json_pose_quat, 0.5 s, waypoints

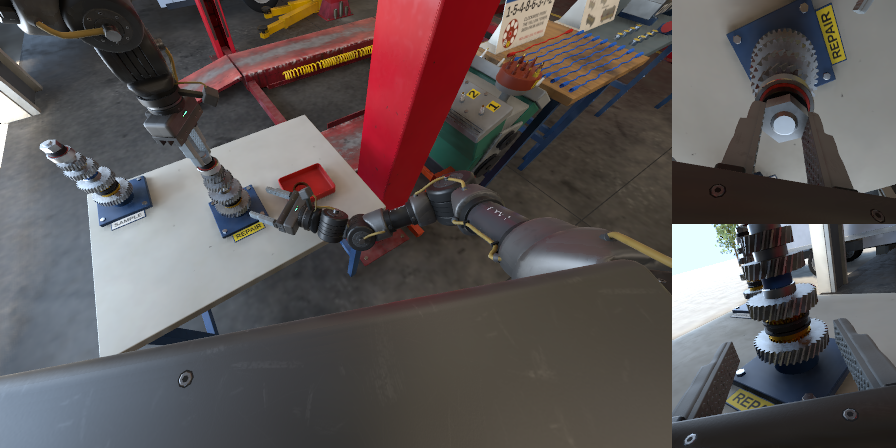R 512 126 100, 50 87 2, 87 -50 0, 79. L 569 230 237, 0 0 -100, -97 25 0, 31. Base. Camera 116 -11 611, 49 -9 -86, -17 -98 0
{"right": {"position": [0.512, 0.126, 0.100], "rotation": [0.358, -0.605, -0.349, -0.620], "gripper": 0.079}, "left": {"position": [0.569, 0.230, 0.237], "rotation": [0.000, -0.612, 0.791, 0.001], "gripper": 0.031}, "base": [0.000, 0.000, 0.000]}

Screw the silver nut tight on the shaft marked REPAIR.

{"right": {"position": [0.512, 0.125, 0.100]}, "left": {"position": [0.570, 0.229, 0.238], "rotation": [0.000, -0.563, 0.826, 0.001], "gripper": 0.044}}
